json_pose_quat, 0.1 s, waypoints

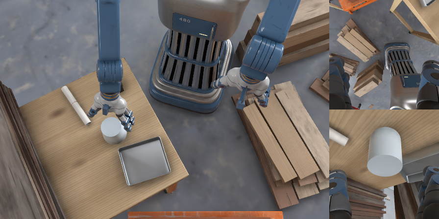R 677 -168 973, 42 1 -91, -1 100 0, 115, tips 0 -71 116, 15 69 118, -15 69 118. L 545 211 1188, 0 0 -100, 0 -100 0, 115, tips 0 72 116, 15 -71 117, -15 -71 117. Camera 925 107 2056, -29 -9 -95, -29 96 -1
{"right": {"position": [0.677, -0.168, 0.973], "rotation": [0.215, -0.003, 0.977, 0.002], "gripper": 0.115, "thumb": [0.000, -0.071, 0.116], "index": [0.015, 0.069, 0.118], "middle": [-0.015, 0.069, 0.118]}, "left": {"position": [0.545, 0.211, 1.188], "rotation": [0.000, 1.000, 0.000, 0.000], "gripper": 0.115, "thumb": [0.000, 0.072, 0.116], "index": [0.015, -0.071, 0.117], "middle": [-0.015, -0.071, 0.117]}}

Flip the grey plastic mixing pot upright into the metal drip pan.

{"right": {"position": [0.681, -0.167, 0.956], "gripper": 0.102, "thumb": [0.000, -0.061, 0.116], "index": [0.015, 0.058, 0.117], "middle": [-0.015, 0.058, 0.117]}, "left": {"position": [0.545, 0.211, 1.187]}}
